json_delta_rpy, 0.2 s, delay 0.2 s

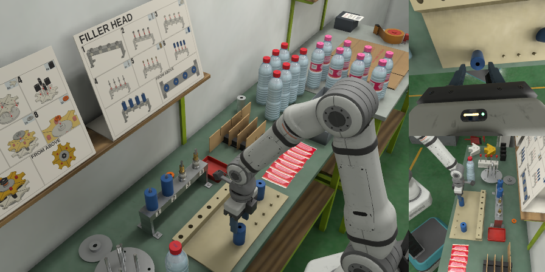R 279 -295 101, 0 0 -100, -79 -61 0, 53. Base. Camera 589 449 1084, -21 -75 -63, -96 27 -1

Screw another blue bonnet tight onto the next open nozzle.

{"arm": {"position": {"x": -0.7, "y": 0.2, "z": -12.7}}}
